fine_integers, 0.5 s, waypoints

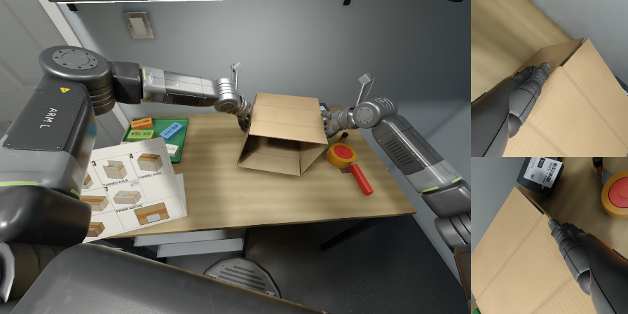R 615 -110 219, 23 89 -40, 52 -46 -72, 30, tips 56 104 74, 27 143 97, 5 154 102, -18 145 97, -40 122 87. L 609 38 218, 32 -86 -40, -48 -51 71, 30, tips 55 -104 74, 27 -143 97, 4 -154 101, -18 -146 96, -40 -124 84. Base. Head 14 52. Camera 68 18 645, 60 15 -79, 24 -97 0
61503,-10990,21886,-19846,-4165,-5980,2953,5595,10395,7424,2650,14338,9682,468,15359,10157,-1793,14469,9728,-3952,12186,8676,60866,3784,21844,20230,-3263,6577,2961,5540,-10411,7393,2669,-14307,9715,428,-15436,10074,-1769,-14605,9615,-4025,-12397,8364,0,0,0,2391,9017

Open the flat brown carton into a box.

61437,-10617,21934,-19678,-4216,-5933,1506,5295,10495,7424,2805,13588,10438,416,15330,10210,-1715,14511,9770,-4026,12377,8438,60850,3386,21847,20050,-3304,6543,2716,5506,-10369,7410,2679,-14340,9694,532,-14856,10481,-1660,-13989,10316,-3940,-12254,8505,-389,-187,92,2394,9010
